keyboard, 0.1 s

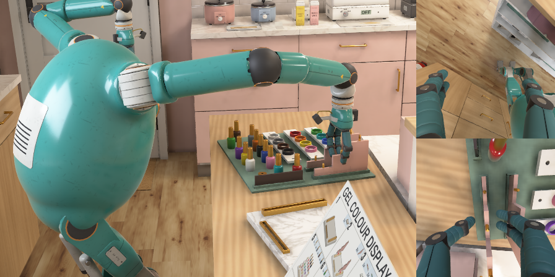R 348 677 1677, -1 100 4, -21 -4 98, 37, tips 0 -27 145, 12 26 146, -12 26 146. L -308 532 2202, 0 100 0, 53 0 -85, 126, tips 0 75 145, 12 -74 147, -12 -74 147. Base. Camera 750, -1 34 94, 100 4 0

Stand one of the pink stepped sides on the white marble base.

R> x8 thumb 0 3 0 index 0 -2 0 middle 0 -2 0
